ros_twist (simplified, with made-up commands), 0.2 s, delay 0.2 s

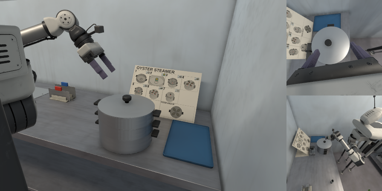R 591 -64 323, 13 -63 -77, -98 -20 0, 100. Base. Camera 21 -374 483, 89 25 -37, 29 -95 6

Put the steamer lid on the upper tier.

finished: true
